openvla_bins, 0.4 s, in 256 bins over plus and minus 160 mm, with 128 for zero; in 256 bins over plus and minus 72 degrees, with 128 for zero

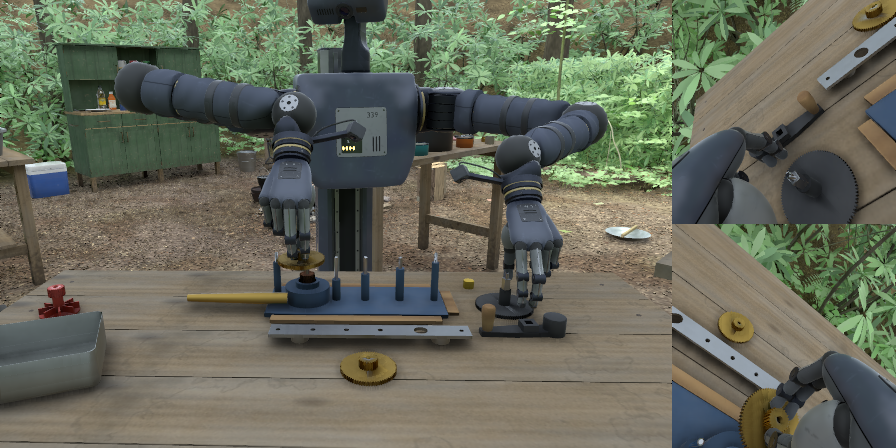R -55 38 779, 1 96 28, -4 28 -96, 15, tips 15 32 124, 23 62 125, 6 61 125, -10 42 57, -22 42 51. L 295 100 821, 1 96 28, 3 -28 96, 88, tips 15 5 124, 24 -98 125, 6 -98 125, -10 -40 66, -21 -39 60. Base. Camera 360, -1 -96 -27

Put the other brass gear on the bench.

78 168 100 128 128 128 0 128 128 128 128 128 128 128 128 128 128 129 127 128 128 128 128 128 128 128 128 128 233 128 128 128 128 128 128 128 128 128 128 128 128 128 128 128 128 128 128
